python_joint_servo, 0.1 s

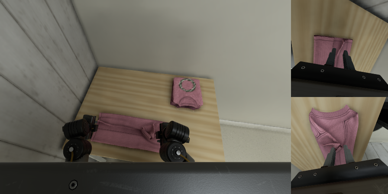R joints -6 4 -46 114 63 -91 71, 323 -73 100, 17 23 -96, -98 0 -18, 27. L joints -16 -3 3 118 11 -77 65, 389 283 102, 42 3 -91, 90 -18 41, 24. Torso joints 946. Base. Head 0 58. Camera 118 1 827, 53 0 -85, 0 -100 0
right.servo_j([-0.106, 0.063, -0.795, 1.989, 1.102, -1.582, 1.241])
right.gripper.move(0.027)
left.servo_j([-0.280, -0.052, 0.044, 2.057, 0.188, -1.337, 1.143])
left.gripper.move(0.024)
torso.move(0.946)
base.move(0.000, 0.000, 0.000)
head.move(0.000, 1.012)

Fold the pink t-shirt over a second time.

right.servo_j([-0.090, 0.054, -0.766, 1.967, 1.028, -1.626, 1.143])
left.servo_j([-0.280, -0.052, 0.046, 2.062, 0.187, -1.342, 1.142])
torso.move(0.944)
